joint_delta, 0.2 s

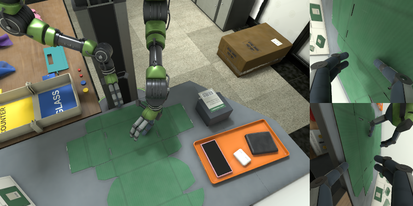R joints -63 -25 98 -21 -64 70, 327 -50 51, 87 1 -48, 48 1 87, 60, tips 0 -39 145, 12 38 146, -12 38 146. L joints -19 4 76 3 -77 -42, 507 -4 43, 35 -61 -71, -33 62 -71, 59, tips 0 38 145, 12 -38 147, -12 -38 147. Torso joints 823. Base. Camera 861 -61 821, -52 18 -84, 34 94 0

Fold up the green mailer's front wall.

R501500500502500497501t500500500i500500500m500500500 L500499482505514498532t500531498i500500500m500500500 T499 B500500500
